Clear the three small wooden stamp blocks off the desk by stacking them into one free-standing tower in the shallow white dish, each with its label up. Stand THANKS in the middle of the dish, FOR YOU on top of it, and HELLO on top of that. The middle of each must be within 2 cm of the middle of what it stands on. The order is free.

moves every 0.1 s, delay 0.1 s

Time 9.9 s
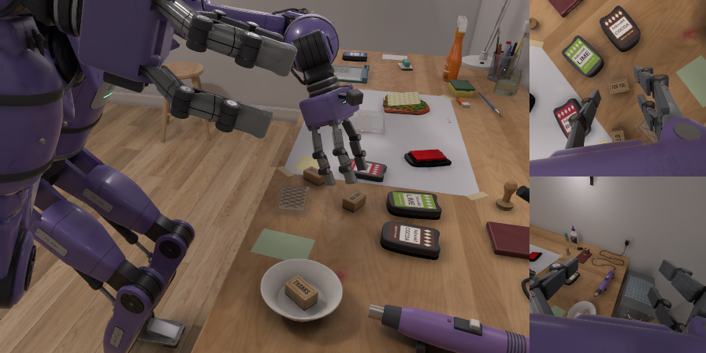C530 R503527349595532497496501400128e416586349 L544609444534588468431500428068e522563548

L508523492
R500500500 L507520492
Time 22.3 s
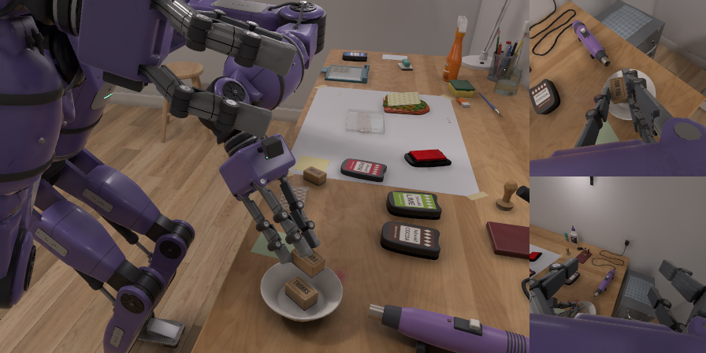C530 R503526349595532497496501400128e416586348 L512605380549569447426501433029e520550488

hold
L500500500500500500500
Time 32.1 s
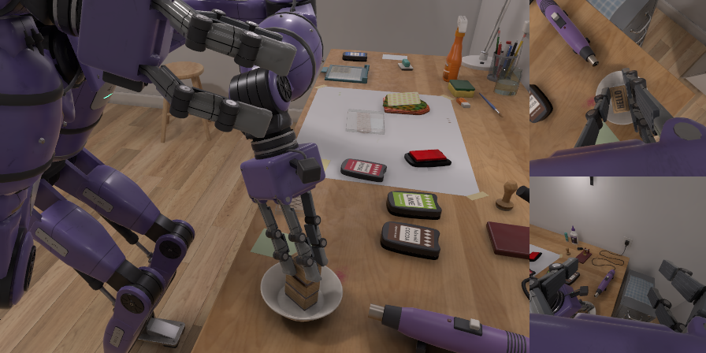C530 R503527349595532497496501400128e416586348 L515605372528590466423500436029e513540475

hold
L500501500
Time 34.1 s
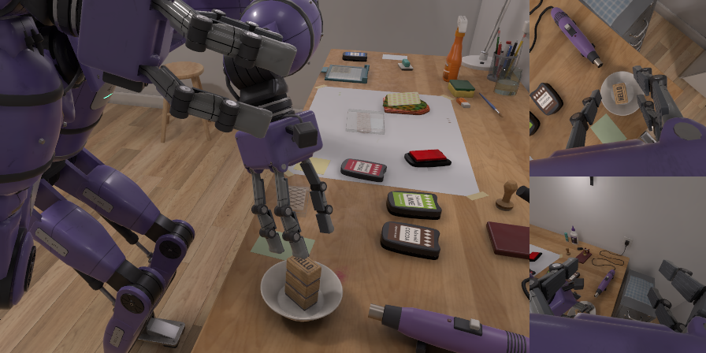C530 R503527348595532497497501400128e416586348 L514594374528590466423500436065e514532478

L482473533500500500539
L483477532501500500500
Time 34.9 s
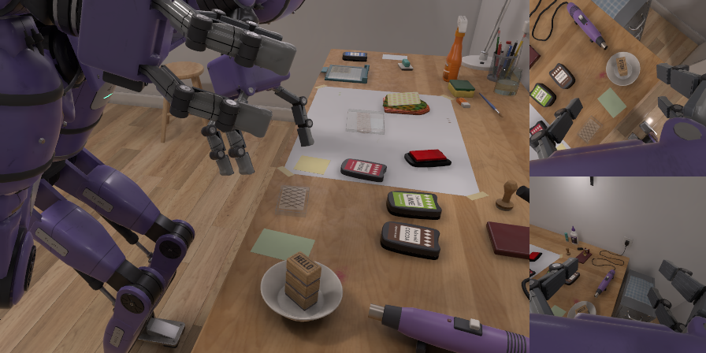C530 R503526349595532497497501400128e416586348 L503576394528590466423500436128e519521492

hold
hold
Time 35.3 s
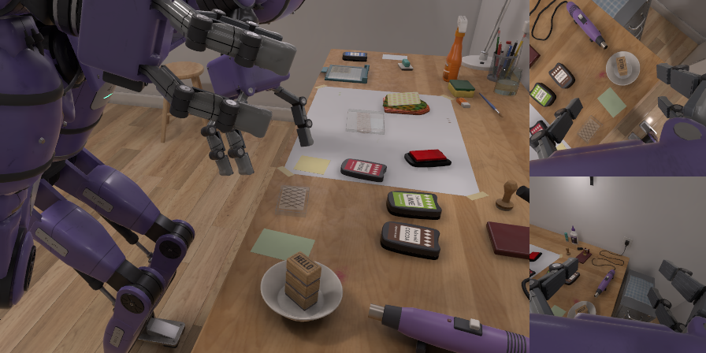C530 R503527349595532497496501400128e416586348 L503576394528590466423500436128e519521492

hold
hold
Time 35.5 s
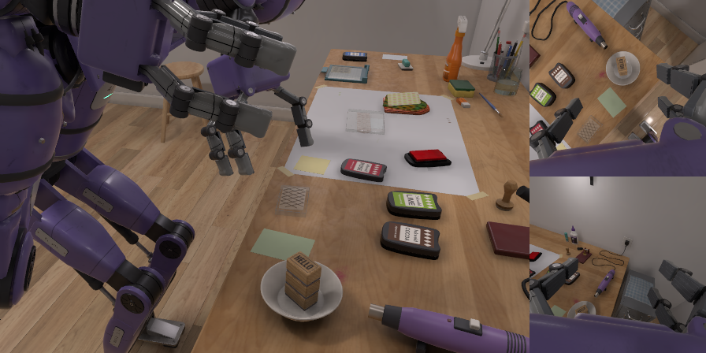C530 R503527349595532497496501400128e416586348 L503576394528590466423500436128e519521492

hold
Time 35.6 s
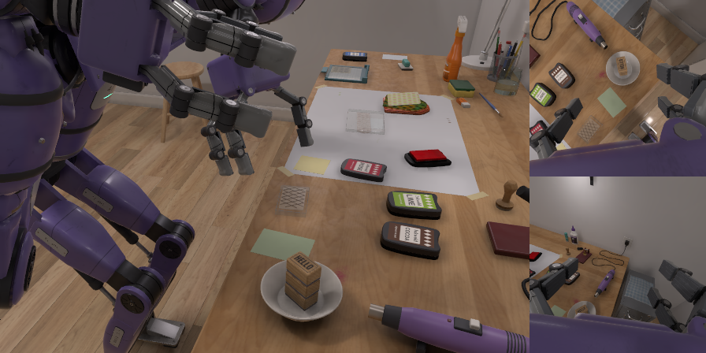C530 R503527349595532497496501400128e416586348 L503576394528590466423500436128e519521492

hold
hold
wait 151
done
